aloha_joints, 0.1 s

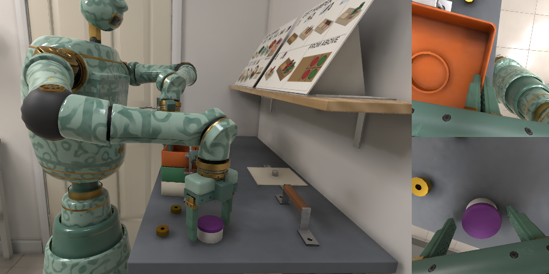R joints 70 60 -69 82 109 -102 -82, 508 -429 27, 0 0 -100, 72 70 0, 86. L joints 101 -8 -98 90 115 -81 30, 364 -167 115, 0 -23 -97, -100 3 -1, 3. Torso joints 324. Base. Camera 511 -920 335, -4 97 -22, 100 5 4
[1.762, -0.146, -1.709, 1.563, 2.002, -1.415, 0.516, 0.03, 1.213, 1.051, -1.201, 1.434, 1.900, -1.788, -1.438, 0.78, 0.324, 0.000, 0.000, 0.000]

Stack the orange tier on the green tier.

[1.762, -0.146, -1.710, 1.564, 1.999, -1.415, 0.518, 0.39, 1.214, 1.051, -1.201, 1.433, 1.902, -1.790, -1.438, 0.42, 0.324, 0.000, 0.000, 0.000]
